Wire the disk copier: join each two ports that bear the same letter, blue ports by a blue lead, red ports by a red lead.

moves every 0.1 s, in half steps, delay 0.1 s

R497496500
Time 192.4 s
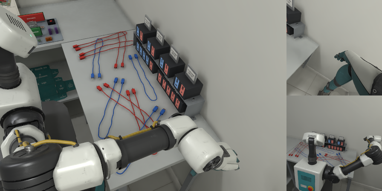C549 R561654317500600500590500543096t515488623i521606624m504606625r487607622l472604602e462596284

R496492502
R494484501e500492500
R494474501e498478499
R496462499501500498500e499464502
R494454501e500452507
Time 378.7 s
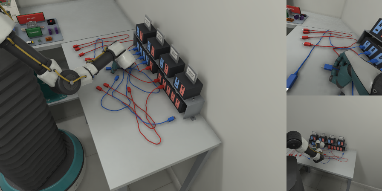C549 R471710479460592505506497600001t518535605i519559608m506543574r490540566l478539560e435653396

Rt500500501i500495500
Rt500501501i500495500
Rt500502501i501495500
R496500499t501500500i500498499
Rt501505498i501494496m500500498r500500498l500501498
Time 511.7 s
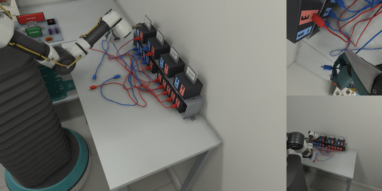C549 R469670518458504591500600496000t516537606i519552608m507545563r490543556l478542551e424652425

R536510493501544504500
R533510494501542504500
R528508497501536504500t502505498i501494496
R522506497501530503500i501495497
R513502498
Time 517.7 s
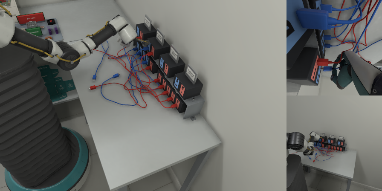C549 R493679522508507599469595496000t516538606i520552609m507545562r490543556l478542551e429647428

hold
R496496499
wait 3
R497498501500498500500
R497498501501496503500
R498496499
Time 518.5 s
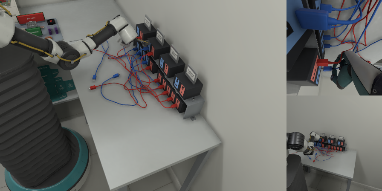C549 R492679522507507599468595495000t516538606i520552609m507545562r490543556l478542551e430647428

R498496499500498500500
hold
R499496502
R503496503
R505496504
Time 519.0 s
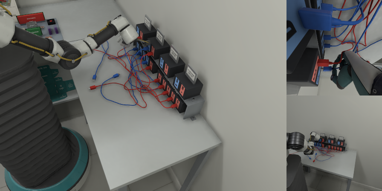C549 R493679522506507600468595495000t516538606i520552609m507545562r490543556l478542551e431646428

R506494502
R507492498i500494496m500500501
Rt503506498i501492496
Rt503507497i501491495
Rt503508496i501490494
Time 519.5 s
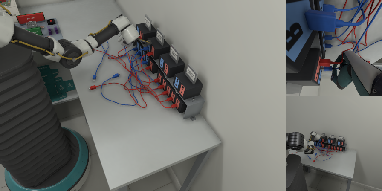C549 R494679522506507600468594495000t515538605i521553609m507545563r490543556l478542551e432645429

Rt503509496i499490493
Rt503510495i498489493
hold
Rm500500499
hold
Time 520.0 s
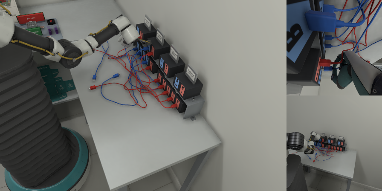C549 R494679522506507600468594495000t515538605i520553609m507545563r490543556l478542551e432645429

hold
R508490501501506498500
R517486499501510498500
R520486502500508500500
R525488506
